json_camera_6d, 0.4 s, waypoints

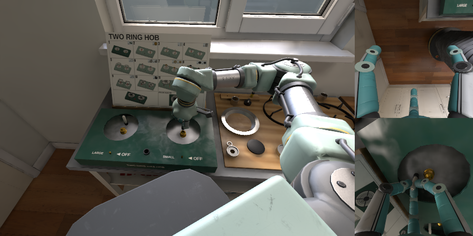R 25 14 637, -3 48 88, -78 54 -32, 6, tips 0 -12 146, 9 5 146, -8 5 146. L -503 89 283, 0 66 75, 90 -32 28, 142, tips 0 82 147, 71 -41 147, -71 -41 147. Base. Head -25 49. Camera 558, 0 -66 -75
{"right": {"position": [0.025, 0.014, 0.637], "rotation": [0.627, 0.691, -0.360, -0.779, 0.539, -0.321], "gripper": 0.006, "thumb": [0.000, -0.012, 0.146], "index": [0.009, 0.005, 0.146], "middle": [-0.008, 0.005, 0.146]}, "left": {"position": [-0.503, 0.089, 0.283], "rotation": [-0.430, -0.679, 0.595, 0.903, -0.323, 0.284], "gripper": 0.142, "thumb": [0.000, 0.082, 0.147], "index": [0.071, -0.041, 0.147], "middle": [-0.071, -0.041, 0.147]}, "base": [0.000, 0.000, 0.000], "head": [-0.443, 0.849]}

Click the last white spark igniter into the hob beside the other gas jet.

{"right": {"position": [0.026, 0.018, 0.641], "rotation": [0.626, 0.692, -0.360, -0.779, 0.538, -0.321], "gripper": 0.007, "thumb": [0.000, 0.006, 0.135], "index": [-0.012, -0.008, 0.131], "middle": [0.012, -0.009, 0.131]}, "left": {"position": [-0.503, 0.089, 0.283], "rotation": [-0.430, -0.680, 0.595, 0.903, -0.322, 0.284], "gripper": 0.142, "thumb": [0.000, 0.082, 0.147], "index": [0.071, -0.041, 0.147], "middle": [-0.071, -0.041, 0.147]}, "base": [0.000, 0.000, 0.000], "head": [-0.443, 0.849]}
